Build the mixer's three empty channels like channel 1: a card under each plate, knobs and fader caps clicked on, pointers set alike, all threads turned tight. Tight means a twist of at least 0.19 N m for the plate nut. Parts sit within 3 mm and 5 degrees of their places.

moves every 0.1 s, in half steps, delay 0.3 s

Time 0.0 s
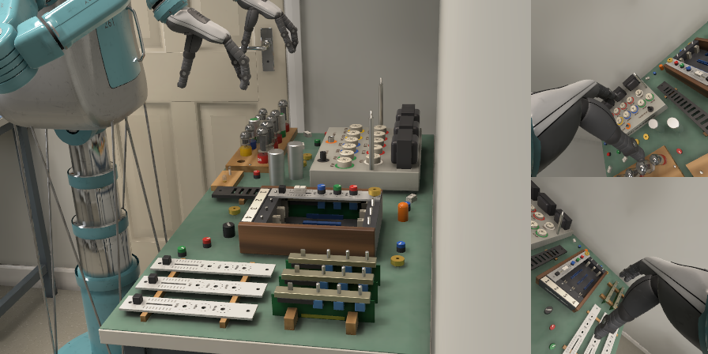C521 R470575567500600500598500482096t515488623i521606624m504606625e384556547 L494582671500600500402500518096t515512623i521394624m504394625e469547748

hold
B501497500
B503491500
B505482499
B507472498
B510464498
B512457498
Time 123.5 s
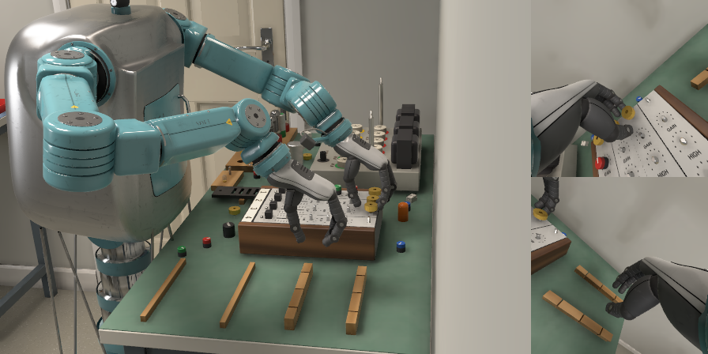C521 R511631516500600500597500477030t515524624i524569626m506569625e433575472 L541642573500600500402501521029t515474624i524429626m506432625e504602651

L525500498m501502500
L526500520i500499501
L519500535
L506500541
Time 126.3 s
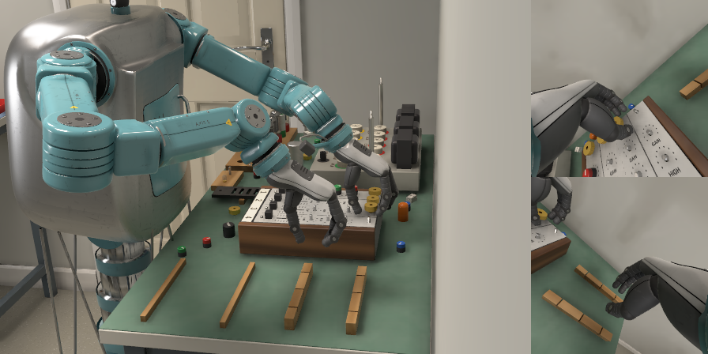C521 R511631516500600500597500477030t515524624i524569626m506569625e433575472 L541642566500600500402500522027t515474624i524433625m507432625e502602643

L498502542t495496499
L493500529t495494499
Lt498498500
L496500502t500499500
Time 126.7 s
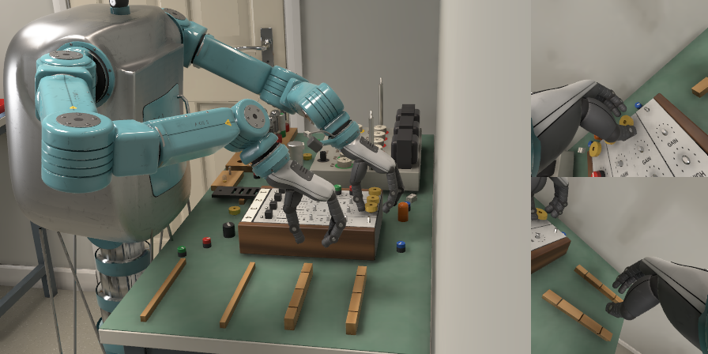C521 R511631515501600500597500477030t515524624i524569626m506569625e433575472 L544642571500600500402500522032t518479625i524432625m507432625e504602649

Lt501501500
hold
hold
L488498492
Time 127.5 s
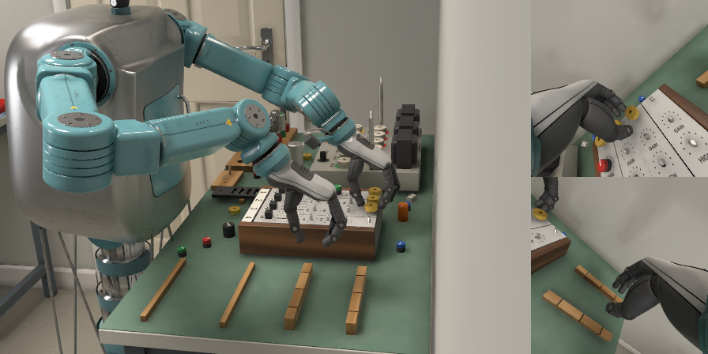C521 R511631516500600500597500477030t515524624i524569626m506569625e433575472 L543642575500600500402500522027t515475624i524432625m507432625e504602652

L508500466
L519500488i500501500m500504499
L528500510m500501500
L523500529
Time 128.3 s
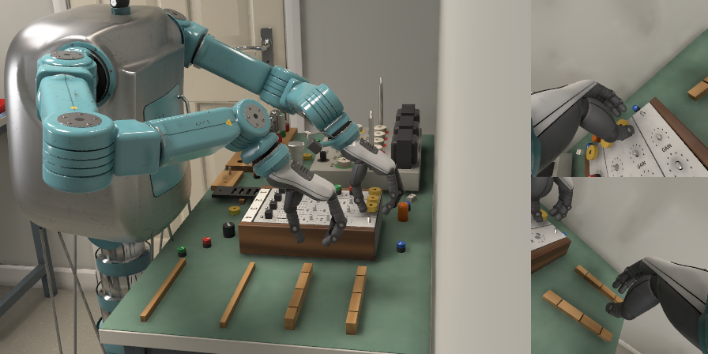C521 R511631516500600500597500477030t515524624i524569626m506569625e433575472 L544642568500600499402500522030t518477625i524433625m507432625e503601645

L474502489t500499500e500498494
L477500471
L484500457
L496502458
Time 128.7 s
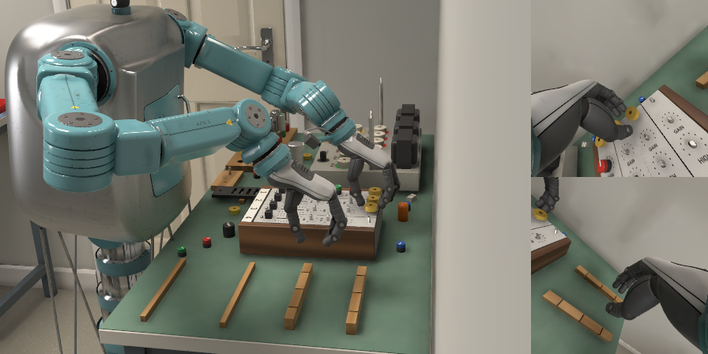C521 R511631516500600500597500477030t515524624i524569626m506569625e433575472 L543642575500600499402500522026t515474624i524433625m507432625e504603652

L508500466i500503499
L521500487i500501500m500504499
L527500508
L523500529m500500499
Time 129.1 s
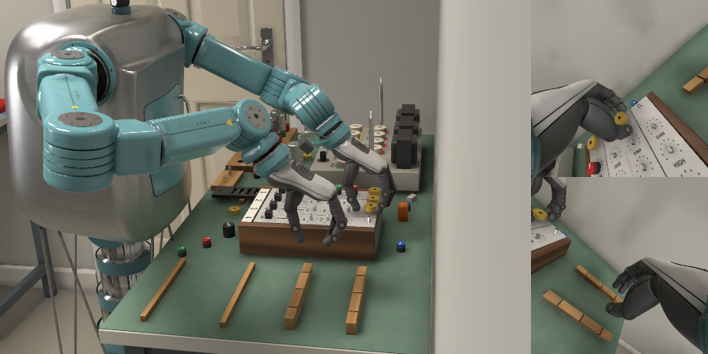C521 R511631516500600500597500477030t515524624i524569626m506569625e433575472 L540642568500600500402500521029t515474624i524432625m506429626e503602646

L512500540i500499500m500499500
L502500542m500499500
L490500534t495494499
L479502511t498496499
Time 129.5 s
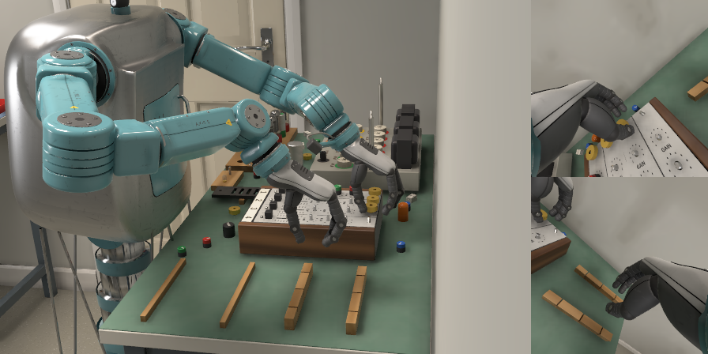C521 R511631516500600500597500477030t515524624i524569626m506569625e433575472 L544642568500600499402500522029t518477625i524433625m506433625e503601645

L472502490t500499499
L477500471t501500500
L485500459i500503500
L498500458e498488460
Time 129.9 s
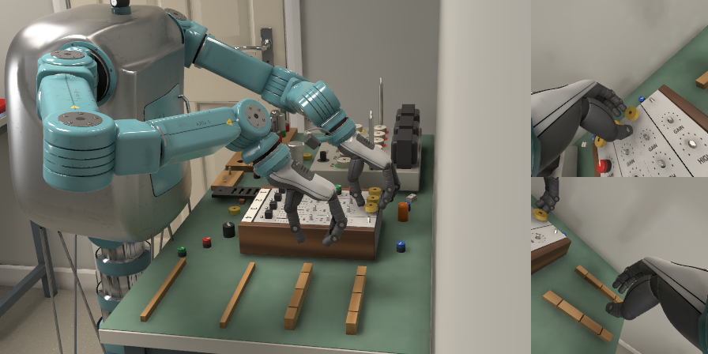C521 R511631516500600500597500477030t515524624i524569626m506569625e433575472 L543642575500600499402500522027t514474624i524432625m506432625e504603652

L510500466i499504499e501484467
L521500487i500501500m500504499
L525500509
L523500529i500499500
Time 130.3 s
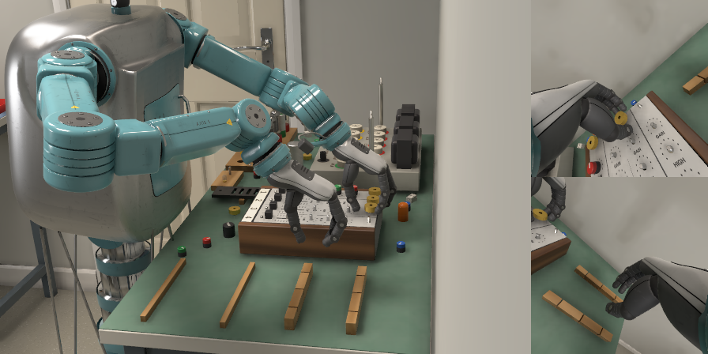C521 R511631516500600500597500477030t515524624i524569626m506569625e433575472 L540642568500600500402500521029t515474624i524432626m506429626e503602645

L512500540
L502502542t496498499
L493502535t495495499
L479500511t497496499
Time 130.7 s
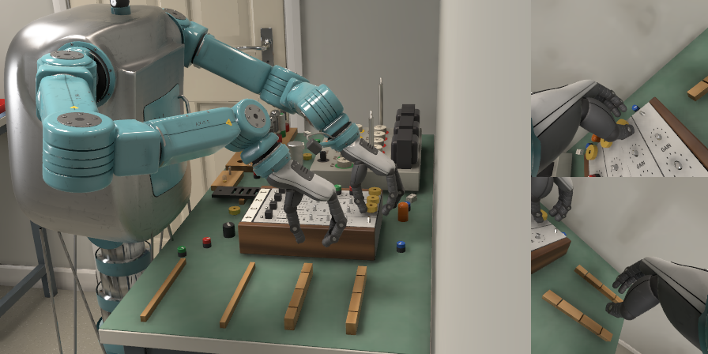C521 R511631516500600500597500477030t515524624i524569626m506569625e433575472 L544642568500600499402500522029t519476625i524433625m506432625e503601645

L472500490t500499500
L477500471
L485500459
L498500458i500505499
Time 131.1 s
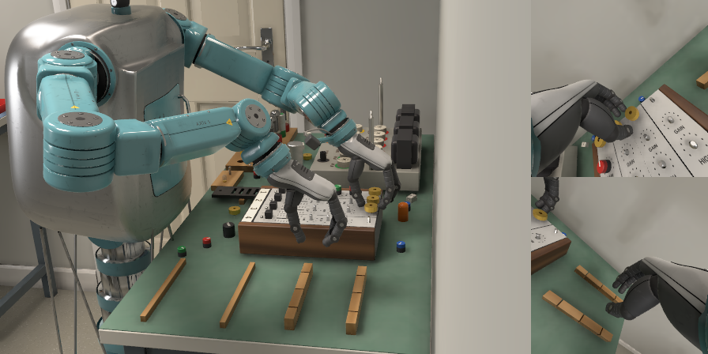C521 R511631516500600500597500477030t515524624i524569626m506569625e433575472 L543642575500600499402500521027t514474624i524432625m506433625e504603652

L507500465i500504500
L518502486i500501500
L528500510m500501500
L523500529
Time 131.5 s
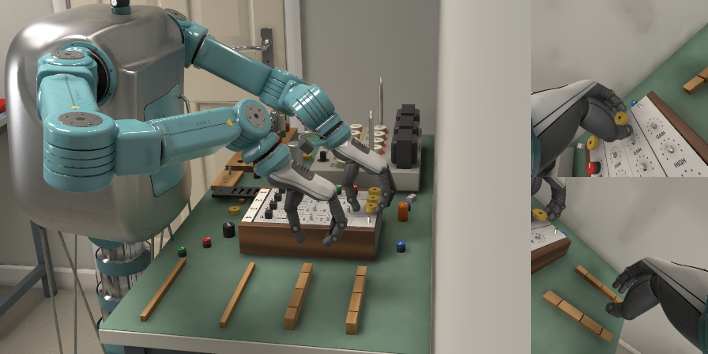C521 R511631516500600500597500477030t515524624i524569626m506569625e433575472 L540642568500600500402500521029t515474624i524432625m506429626e503603646

L512500540e510498539
L502502542
L493500535t495495499
L491500519
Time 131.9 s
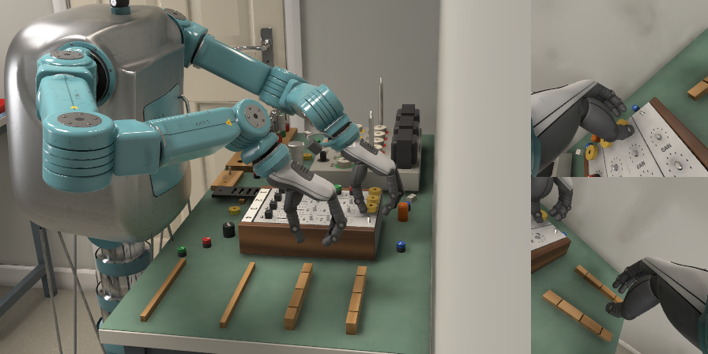C521 R511631516500600500597500477030t515524624i524569626m506569625e433575472 L544642568500600499402500522029t519477625i524433625m506433625e503602645

Lt500499500
hold
hold
L488500492
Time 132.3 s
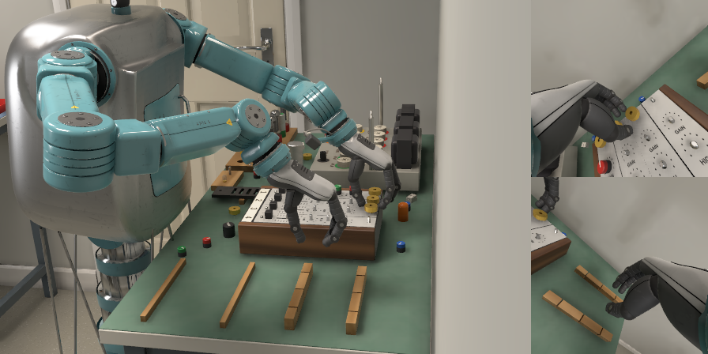C521 R511631516500600500597500477030t515524624i524569626m506569625e433575472 L543642575500600499402500522027t514474624i524433625m506433625e504602652

L476500484
L477500471
L484500457
L498502458
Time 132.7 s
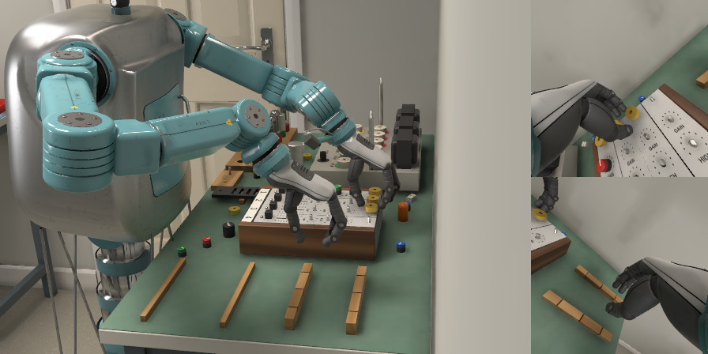C521 R511631516500600500597500477030t515524624i524569626m506569625e433575472 L543642575500600500402500522026t515474624i524433625m506433625e504602652

L508500466i500504500
L519500488i500501500
L525500509
L523500529i500499500
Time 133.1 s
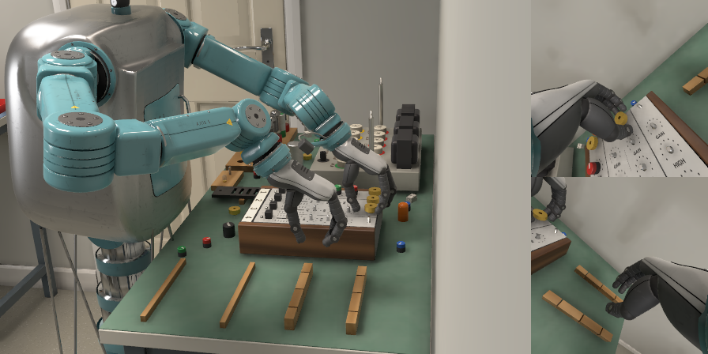C521 R511631516500600500597500477030t515524624i524569626m506569625e433575472 L540642568500600500402500521028t515474624i524432625m506429626e503602645

L514500540
L502502542
L490502534t495494499
L479500511
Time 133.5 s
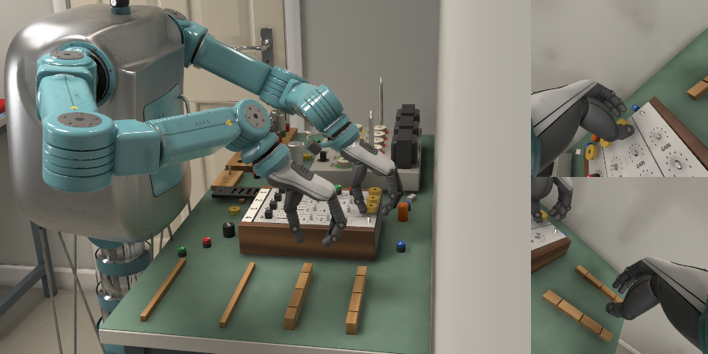C521 R511631516500600500597500477030t515524624i524569626m506569625e433575472 L544642568500600499402500522029t518476625i524433625m506432625e503602645

L474500489t499499500e500498496
L477500471t501500500
L485500459
L498502458i500505499
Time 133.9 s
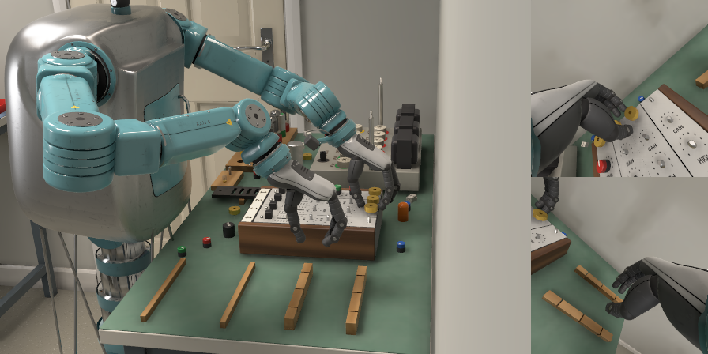C521 R511631516500600500597500477030t515524624i524569626m506569625e433575472 L543642575500600499402500522026t514474624i524432625m506432625e503603652

L508500466i500504499
L519500488i500501500
L527500508
L523500529
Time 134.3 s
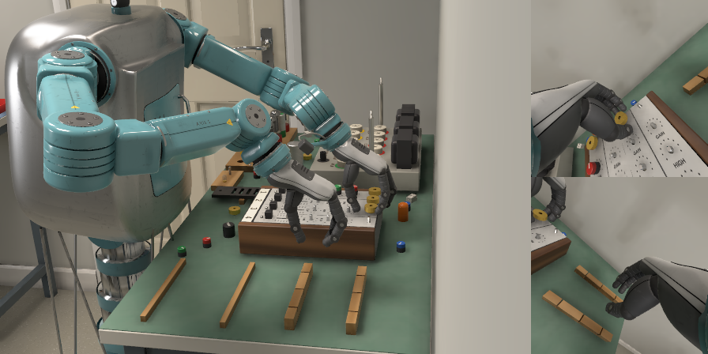C521 R511631516500600500597500477030t515524624i524569626m506569625e433575472 L540642568500600500402500521028t515474624i524431626m506429626e503602646

L512500540
L502502542t496498499
L491502536t494495499
L479500511t497496499
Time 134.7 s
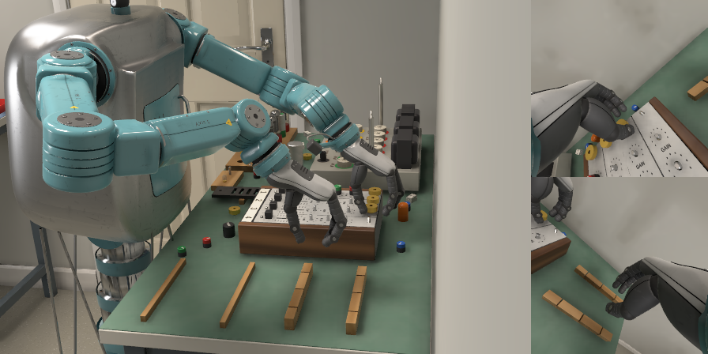C521 R511631516500600500597500477030t515524624i524569626m506569625e433575472 L544642568500600499402500522029t519476625i524432625m506432625e503601645

L474500489t500499500
L477500471
L483502459
L496502458i500505499
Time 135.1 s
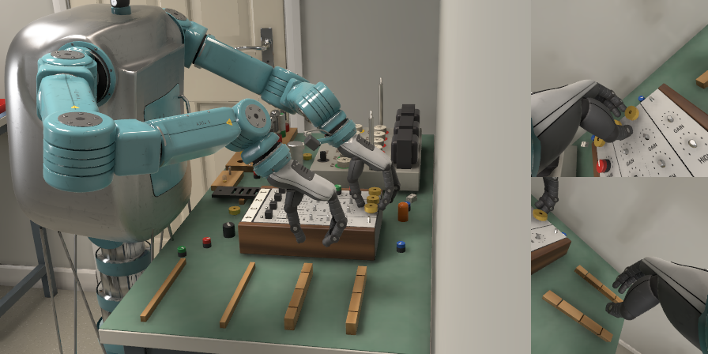C521 R511631516500600500597500477030t515524624i524569626m506569625e433575472 L543643575500600499402500522027t514474624i524432626m506432625e503603652

L509500464i500504499e501484467
L520500485i500501500
L526500511
L523500529500500500500i500499500
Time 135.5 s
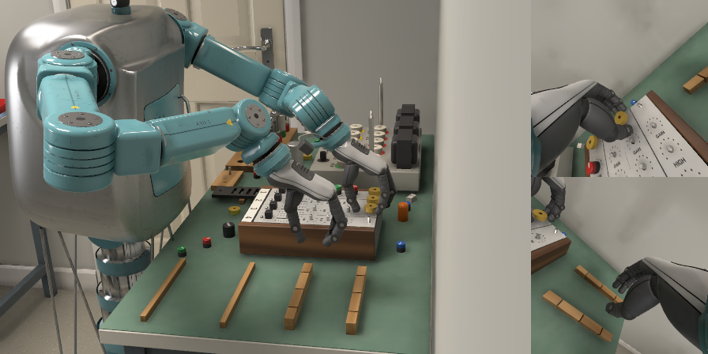C521 R511631516500600500597500477030t515524624i524569626m506569625e433575472 L540643568500600500402500521029t515474624i524432626m506429626e502603646

L514500538
L502500542
L491500536t495494499
L479502511
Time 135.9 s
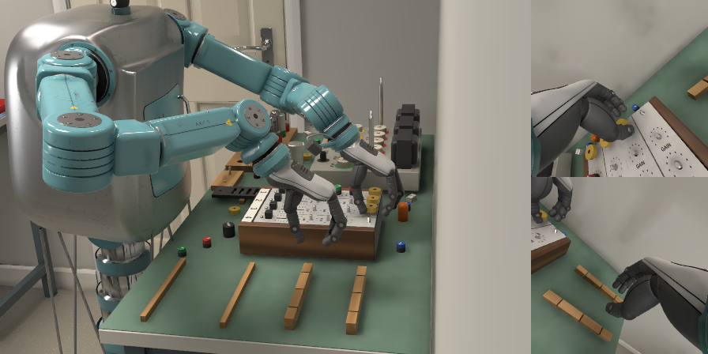C521 R511631516500600500597500477030t515524624i524569626m506569625e433575472 L544643568500600500402500522029t519477625i524433625m506432625e503601645

L472502490t499499500
L477500471t501500500
L485500459
L498500458i500506499
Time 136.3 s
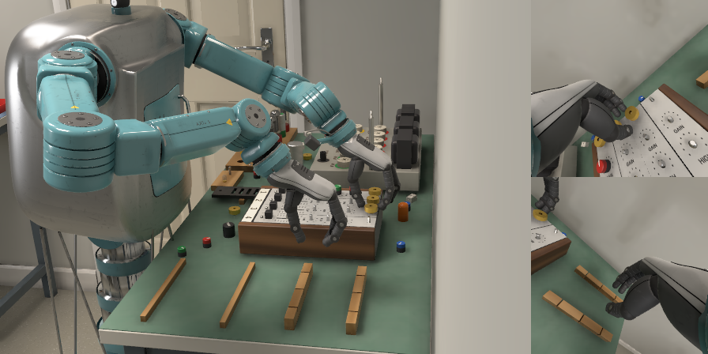C521 R511631516500600500597500477030t515524624i524569626m506569625e433575472 L543643575500600500402500522027t514474624i524432625m506432625e504603652

L507500465
L518500486i500501500
L528500510
L524500531
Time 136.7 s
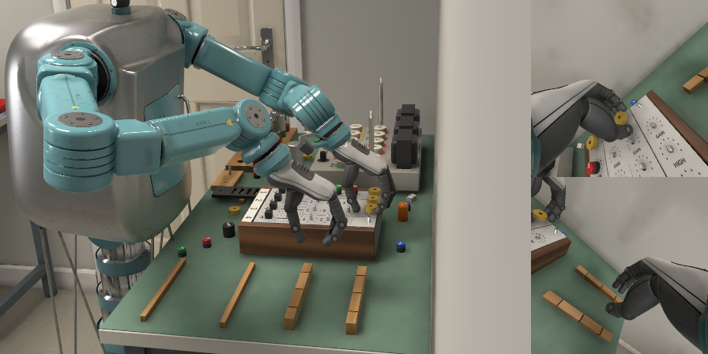C521 R511631516500600500597500477030t515524624i524569626m506569625e433575472 L540643568500600500402500521028t515474624i524432625m506429626e503603645

L512500540e510498539
L502502542t496498500
L495502535t495495499
L490502517
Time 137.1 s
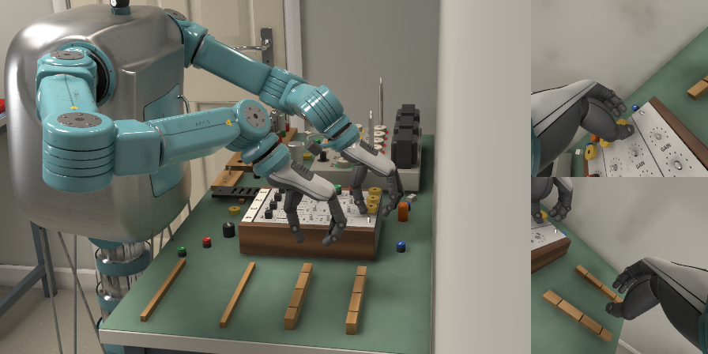C521 R511631516500600500597500477030t515524624i524569626m506569625e433575472 L544643568500600500402500522029t519476625i524433625m506432625e503602645

L493500505
Lt501500500
hold
L500500500
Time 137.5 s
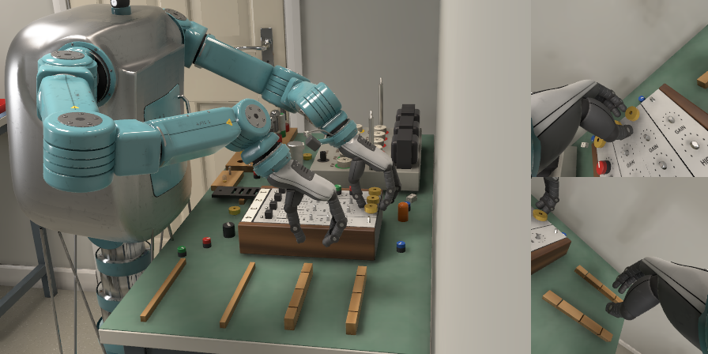C521 R511631516500600500597500477030t515524624i524569626m506569625e433575472 L544643575500600500402500522027t515474624i524433625m506432625e504603652

L489498494
L478496483
L479498470
L485500459
L496500458
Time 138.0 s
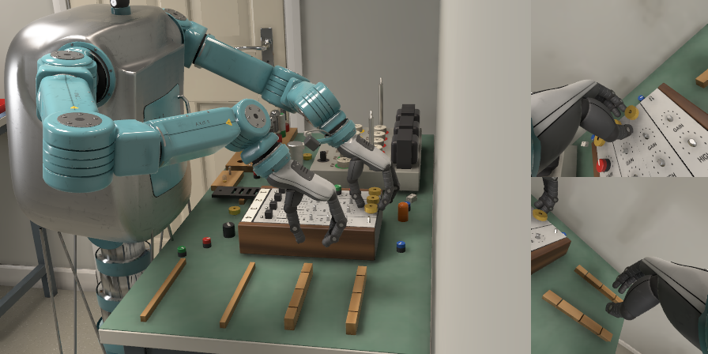C521 R511631516500600500597500477030t515524624i524569626m506569625e433575472 L542643575500600500402500522026t515474624i524433625m506432625e504603652

L508500466i500504499
L521500487i500501500
L528500510
L523500529i500499500
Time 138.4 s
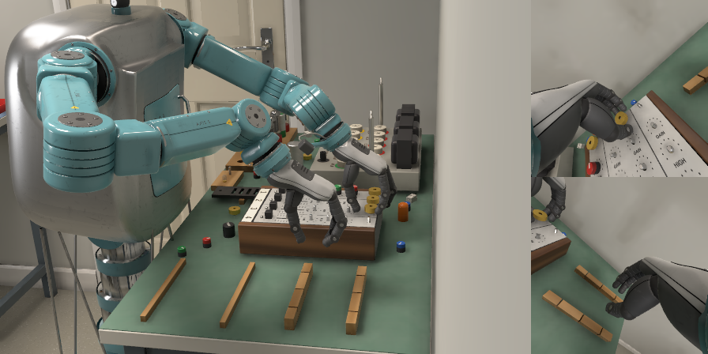C521 R511631516500600500597500477030t515524624i524569626m506569625e433575472 L540642568500600500402500521028t515474624i524432625m506429626e503602645

L512500540t499500500
L502500542
L491500536t494494499
L479502511
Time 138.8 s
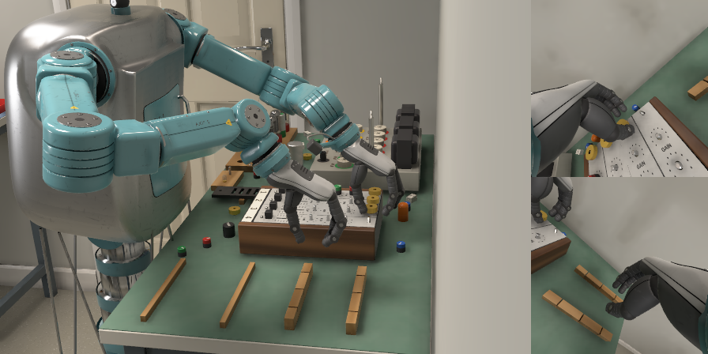C521 R511631516500600500597500477030t515524624i524569626m506569625e433575472 L544642568500600500402500522029t519477625i524433625m506432625e503602645

L472500490t500499500e500500496
L477500471e498494475
L485500459
L498500458i500505500
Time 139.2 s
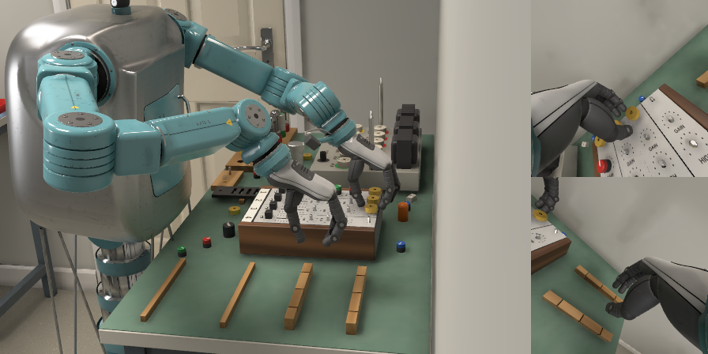C521 R511631516500600500597500477030t515524624i524569626m506569625e433575472 L543643575500600500402500522027t514474624i524432625m506432625e503603652

L509500464i499505500
L520500485i500501500
L525500509
L521500530i500499500
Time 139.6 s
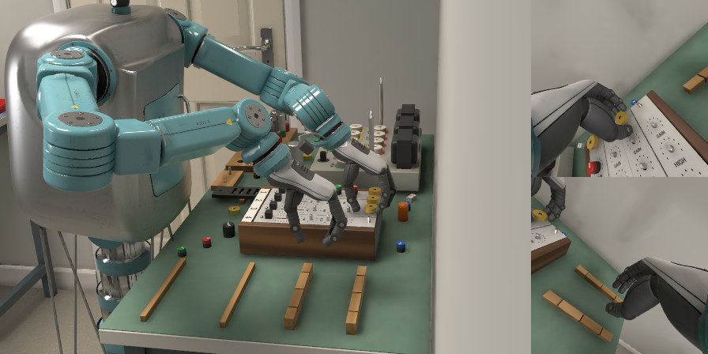C521 R511631516500600500597500477030t515524624i524569626m506569625e433575472 L540642568500600500402500521029t515474624i524431625m506429626e503602646

L512500540
L502500542
L493500535t495494499
L479502511
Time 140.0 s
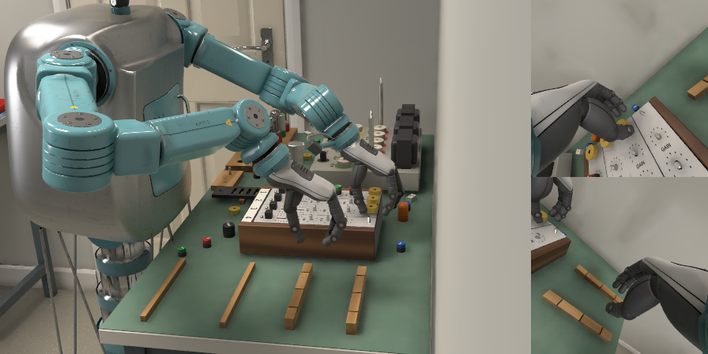C521 R511631516500600500597500477030t515524624i524569626m506569625e433575472 L544642568500600500402500522029t518477625i524433625m506432625e503601645

L472500490t500499500
L477500471
L485500459
L498500458i500505499e499488461
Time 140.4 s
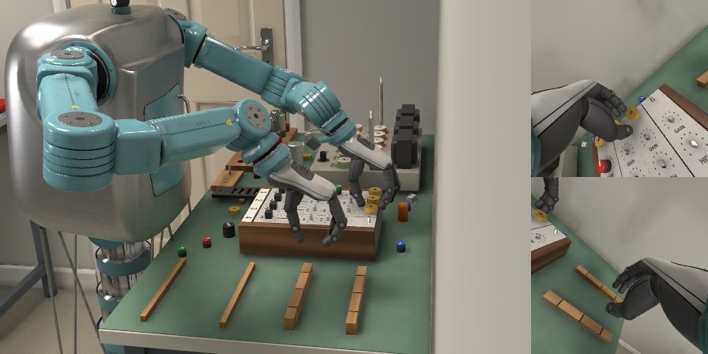C521 R511631516500600500597500477030t515524624i524569626m506569625e433575472 L543643575500600500402500522026t514474624i524432625m506432625e503603652

L510500466i500504499
L520500485i500501500
L525500509
L523500529
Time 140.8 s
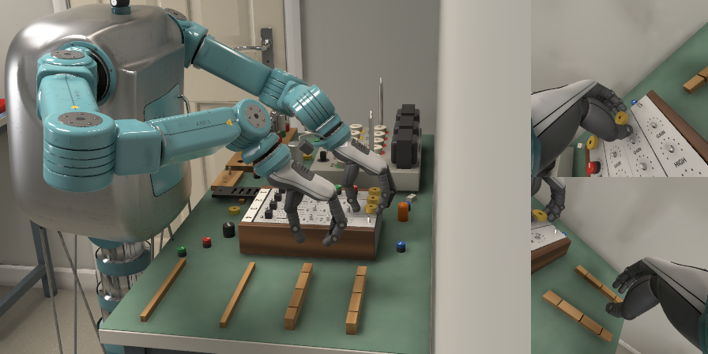C521 R511631516500600500597500477030t515524624i524569626m506569625e433575472 L540643568500600500402500521028t515474624i524432626m506429626e503602646

L512500540
L502500542
L494500537t494494499
L491500519t497496499
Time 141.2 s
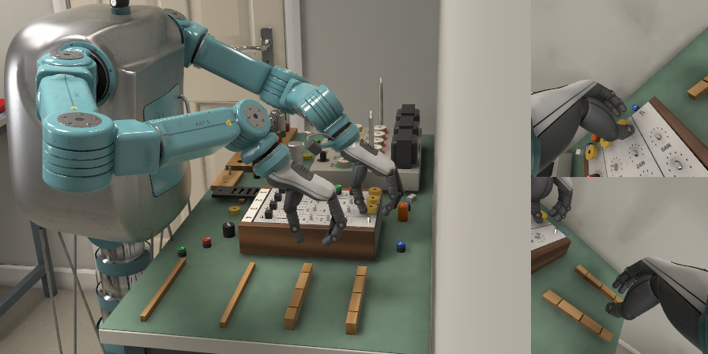C521 R511631516501600500597500477030t515524624i524569626m506569625e433575472 L544642568500600500402500522029t519477625i524433626m506432625e503601645

Lt499499500
Lt501500500
Lt501501500
L497500499
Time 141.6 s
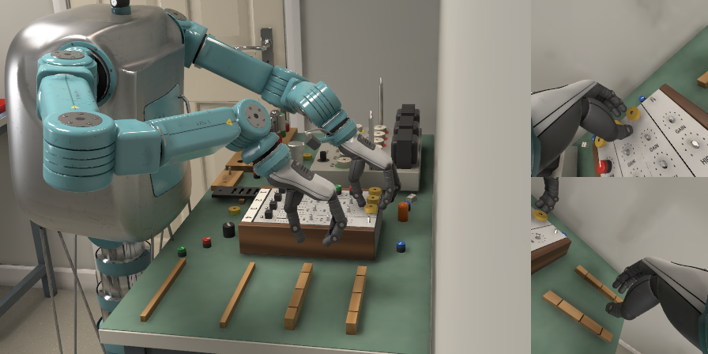C521 R511631516500600500597500477030t515524624i524569626m506569625e433575472 L544642575500600500402500522026t514474624i524433626m506432625e504603652

L488502492
L478502483
L480500472
L483500459
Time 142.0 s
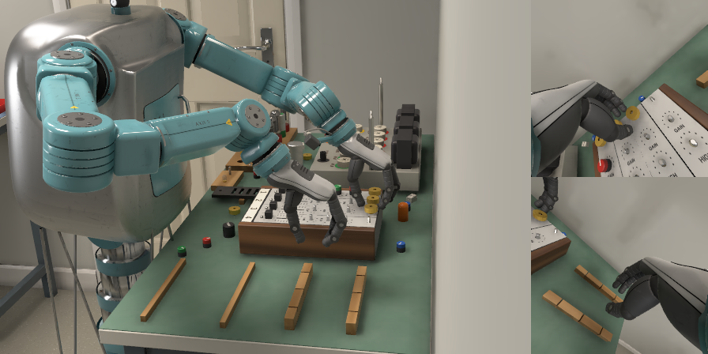C521 R511631516500600500597500477030t515524624i524569626m506569625e433575472 L543642575500600500402500522027t515474624i524433626m506432625e504603652

L496500458i500505499
L508500466i500504499
L521500487i500501500
L528500510e508488508
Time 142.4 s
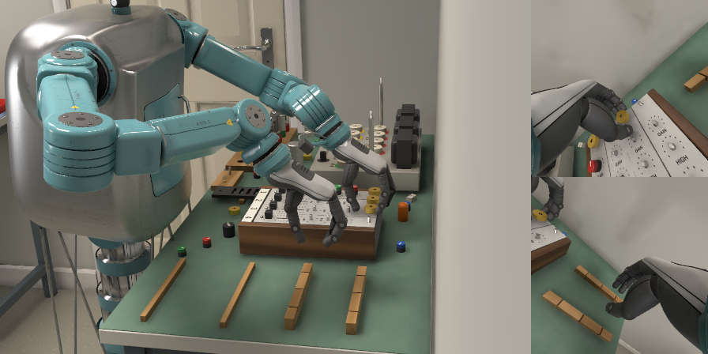C521 R511631516500600500597500477030t515524624i524569626m506569625e433575472 L540643569500600500402500521029t515474624i524431626m506429626e503603647

L523500529i500499500
L512500540
L502502542t497496499
L492502534t496494499
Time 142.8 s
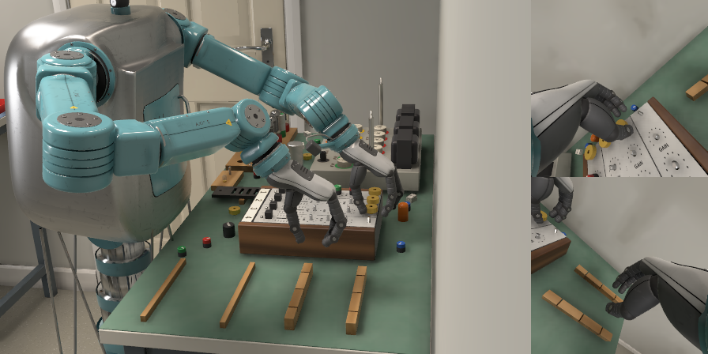C521 R511631516500600500597500477030t515524624i524569626m506569625e433575472 L544643567500600500402500522029t517476625i524433626m506432625e503601644

L479500511
L472498490t500499500
L477500471
L485502459
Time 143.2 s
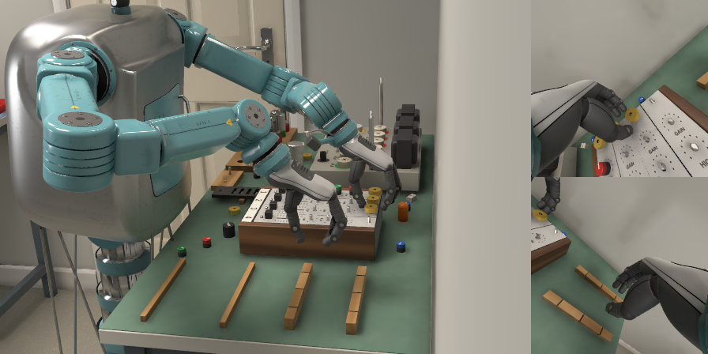C521 R511631516500600500597500477030t515524624i524569626m506569625e433575472 L543643575500600500402500522027t515474624i524432625m506432625e504603651

L498500458t500501500i500505499
L508498466i500504499
L521500487i500501500
L527500508
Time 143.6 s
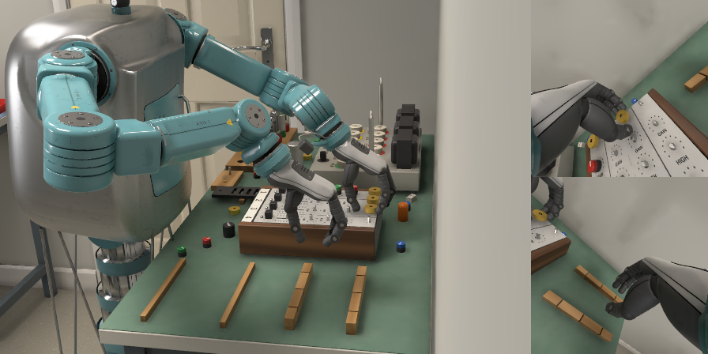C521 R511631516500600500597500477030t515524624i524569626m506569625e433575472 L540643569500600500402500521029t515474624i524431626m506429626e503603648

L523500529
L512500540e510500539
L502502542t497496500
L490500534t496494499
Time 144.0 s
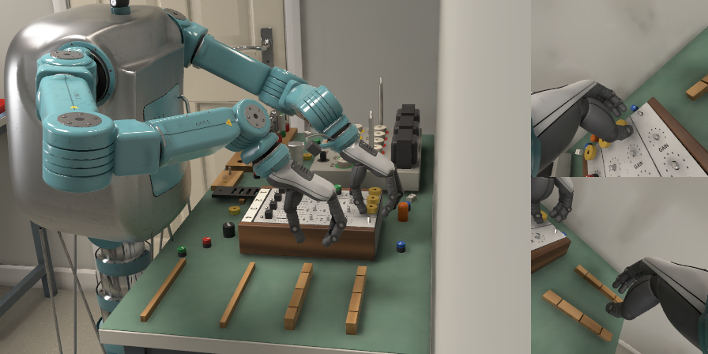C521 R511631516500600500597500477030t515524624i524569626m506569625e433575472 L544643567500600500402500522029t517476625i524432625m506432625e503602644

L477500512
L472500490t500499500
L479500470
L484500457
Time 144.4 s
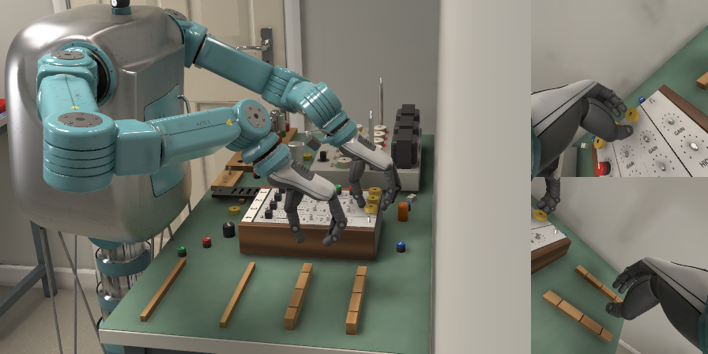C521 R511631516500600500597500477030t515524624i524569626m506569625e433575472 L543643575500600500402500522027t515474624i524432625m506432625e504603652

L498500458i500505499
L508500466i500504499
L521500487i500501500
L527500508
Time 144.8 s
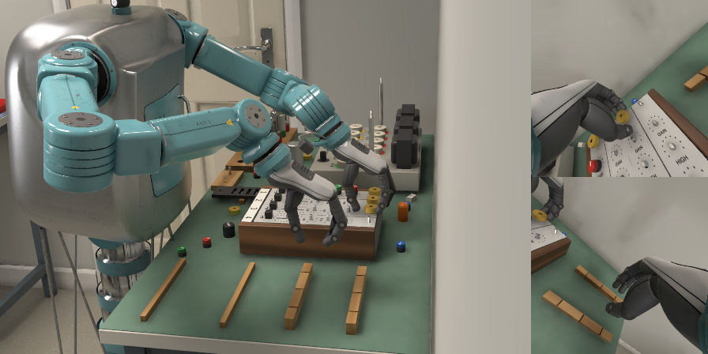C521 R512631516500600500597500477030t515524624i524569626m506569625e433575472 L540643569500600500402500521029t515474624i524431626m506429626e503603648

L523500529i500499500
L512500540
L502500542e507502543
L495500535500498500500t496494499
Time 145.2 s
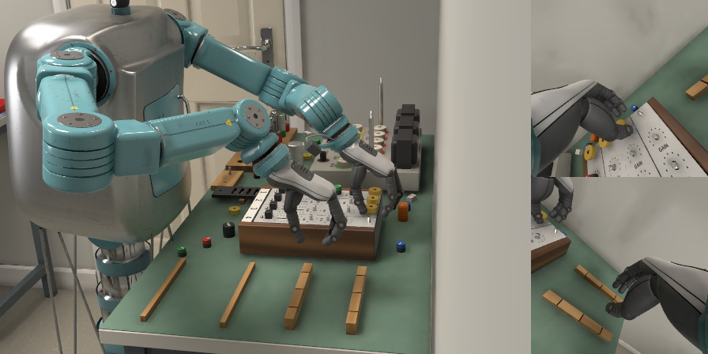C521 R511631516500600500597500477030t515524624i524569626m506569625e433575472 L544643567500600500402500522028t517476625i524433625m506432625e503602644

L487500505500486500500
L487502479500472500500t500499499
L494500474502466499500
L498500484500468500500t500501500
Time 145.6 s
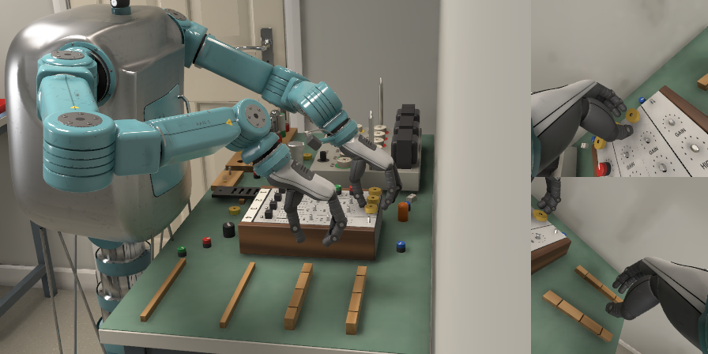C521 R511631516500600500597500477030t515524624i524569626m506569625e433575472 L544643575500600500402500520027t515474625i524432625m506432625e504602651

L500498494500478500500
L499500498
hold
hold
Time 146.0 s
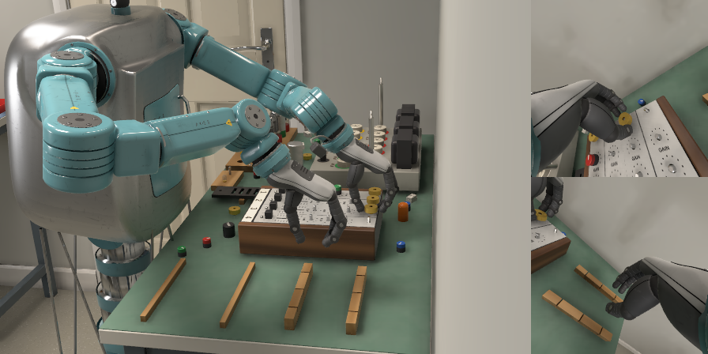C521 R511631516500600500597500477030t515524624i524569626m506569625e433575472 L542643570500600500400500497027t515474624i524432625m506432625e502603642

Lt500495500i500505500m500505500
Lt500489500i500510500m500511500
Lt501496500i499501500m500501500
Lt501489497i499502499m500502498
Lt503478492i498507497m500507495
